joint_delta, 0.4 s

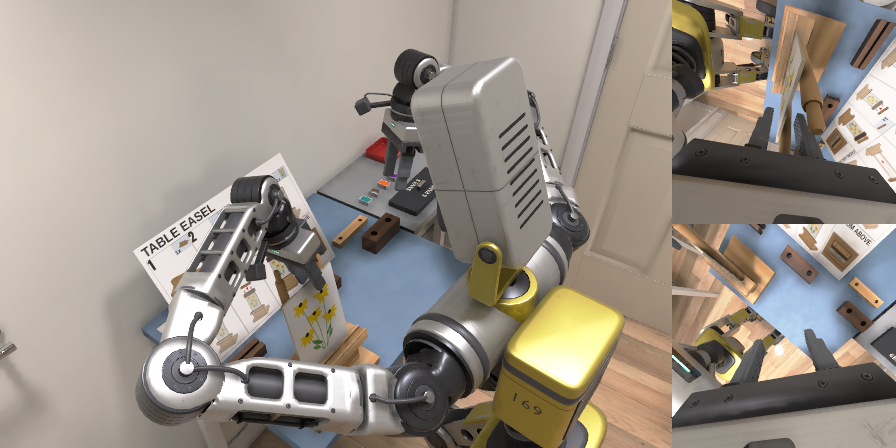R joints 115 44 -70 106 -55 104 18, 341 -129 1135, 1 25 -97, 84 -53 -13, 56. L joints 129 50 -100 113 -44 88 161, 323 132 1069, -15 -28 -95, 98 9 -18, 30. Torso joints 334. Base. Camera -173 549 1722, 55 -54 -64, -73 -68 -5

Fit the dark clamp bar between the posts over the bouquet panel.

R391461474500390417351514 L542481527363538614479500 B500500500
